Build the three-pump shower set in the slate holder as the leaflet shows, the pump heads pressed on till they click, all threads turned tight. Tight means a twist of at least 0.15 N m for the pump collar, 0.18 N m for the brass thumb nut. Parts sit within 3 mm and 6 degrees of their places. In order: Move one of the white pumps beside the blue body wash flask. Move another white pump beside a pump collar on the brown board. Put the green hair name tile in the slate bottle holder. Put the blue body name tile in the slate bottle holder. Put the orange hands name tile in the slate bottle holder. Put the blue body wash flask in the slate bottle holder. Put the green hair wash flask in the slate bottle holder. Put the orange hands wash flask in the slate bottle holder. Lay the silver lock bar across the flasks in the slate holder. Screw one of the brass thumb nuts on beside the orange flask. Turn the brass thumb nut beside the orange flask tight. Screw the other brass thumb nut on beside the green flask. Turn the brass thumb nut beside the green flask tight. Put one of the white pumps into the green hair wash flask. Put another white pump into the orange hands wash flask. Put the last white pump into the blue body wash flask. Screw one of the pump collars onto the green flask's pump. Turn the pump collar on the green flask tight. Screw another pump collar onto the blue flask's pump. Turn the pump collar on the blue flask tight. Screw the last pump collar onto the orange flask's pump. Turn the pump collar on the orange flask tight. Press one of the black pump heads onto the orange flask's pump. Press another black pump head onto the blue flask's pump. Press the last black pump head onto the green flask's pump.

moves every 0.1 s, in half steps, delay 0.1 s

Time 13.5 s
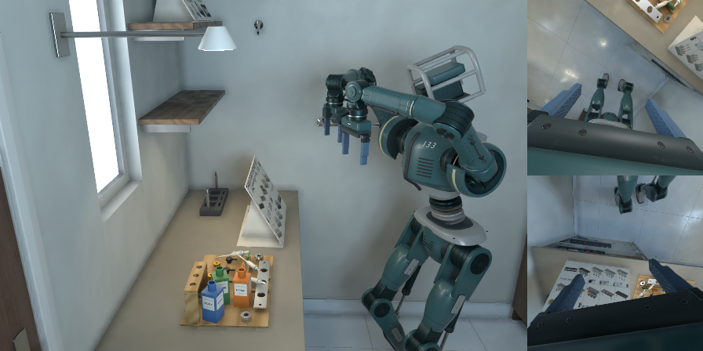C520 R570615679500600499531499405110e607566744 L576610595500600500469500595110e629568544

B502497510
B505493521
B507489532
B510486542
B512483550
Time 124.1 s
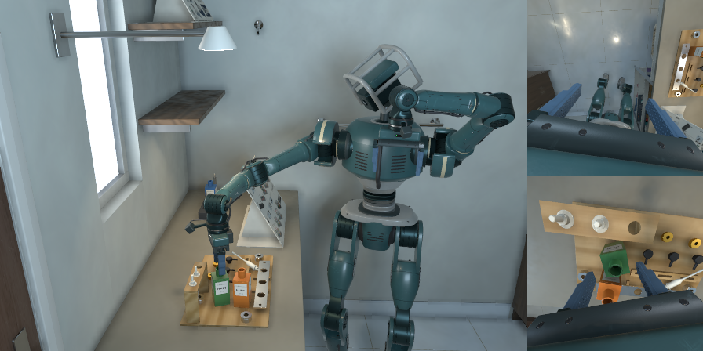C520 R466688557500600499471501596070e492634628 L599610561500600500405500532110e672567574

R500500502
hold
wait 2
R500508500
R500518500
R500532500
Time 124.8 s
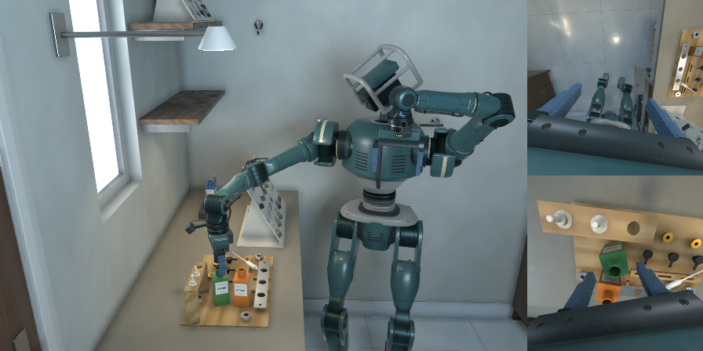C520 R466689557500600499471501596070e492634628 L599610561500600500405500532110e672567574

R500542500500502500500
R500544500
R500538498
R500526500
R500516500500500500460
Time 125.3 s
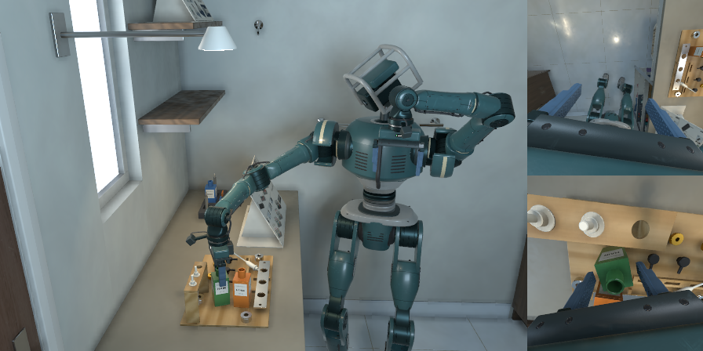C520 R466699557500600499472501596070e494638627 L599610561500600500405500532110e672567574

R500506500500500500460
R500502500500500500460
R500500500500500500460
R500500500500500500460
R500500500500500500490
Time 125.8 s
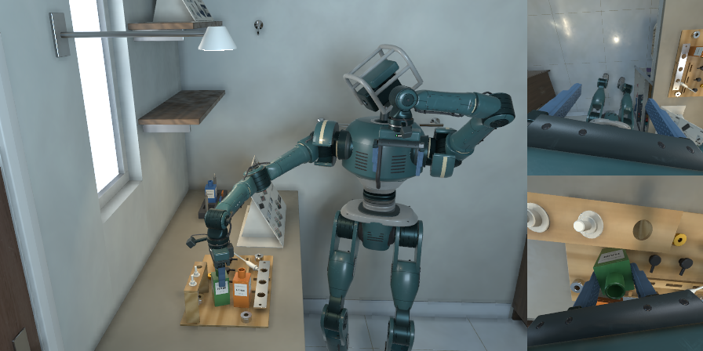C520 R466700557500600499472501596049e495639627 L599610561500600500405500532110e672567574

R500498500500500500490
R501492504500500500490
R499480512
R500462535500502500500
R500446560500506500500
R501436587500508500500
